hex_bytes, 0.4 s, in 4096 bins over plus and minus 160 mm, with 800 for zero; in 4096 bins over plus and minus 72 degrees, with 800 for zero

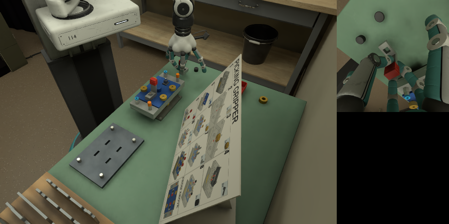R 45 572 792, 0 100 0, -57 0 -82, 5, tips 0 -11 146, 90 -29 145, 6 8 146, -7 8 147, -89 -29 145. Base. Camera 636, -1 73 68, 100 2 0

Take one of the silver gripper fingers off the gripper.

7FE80285880E7F47F1FFF800800800800800800800800800800800800800800800800800800
